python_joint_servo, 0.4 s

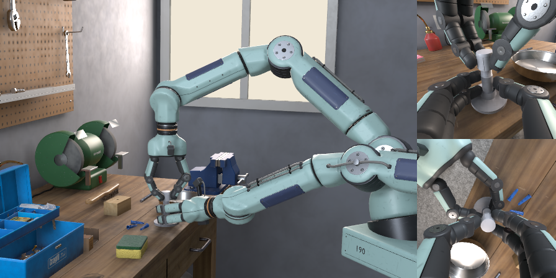R joints 54 29 19 78 -49 76 -29, 484 -681 94, 0 0 -100, 93 -36 -1, 17, tips 0 -20 176, 15 18 178, -15 20 177. L joints -69 103 -31 37 -23 -25 147, 484 -675 38, 30 -92 -26, -95 -31 1, 15, tips 0 21 177, 15 -16 177, -15 -18 177. Torso joints 517. Camera 1317 1010 573, -49 -86 -17, -87 50 2
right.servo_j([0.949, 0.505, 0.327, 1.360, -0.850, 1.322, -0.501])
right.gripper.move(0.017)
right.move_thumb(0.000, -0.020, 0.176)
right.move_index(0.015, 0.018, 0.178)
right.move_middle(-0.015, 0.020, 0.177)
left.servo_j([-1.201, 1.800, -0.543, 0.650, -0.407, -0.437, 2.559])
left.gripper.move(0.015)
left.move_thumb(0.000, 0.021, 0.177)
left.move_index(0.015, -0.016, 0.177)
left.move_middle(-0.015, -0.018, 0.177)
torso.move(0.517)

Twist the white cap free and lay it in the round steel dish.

right.servo_j([1.001, 0.514, 0.410, 1.357, -0.902, 1.334, -1.178])
right.gripper.move(0.002)
right.move_thumb(0.000, -0.012, 0.173)
right.move_index(0.015, 0.013, 0.176)
right.move_middle(-0.015, 0.016, 0.176)
left.servo_j([-1.203, 1.799, -0.544, 0.657, -0.391, -0.446, 2.550])
left.gripper.move(0.000)
left.move_thumb(0.000, -0.006, 0.164)
left.move_index(0.015, 0.004, 0.168)
left.move_middle(-0.015, 0.005, 0.166)
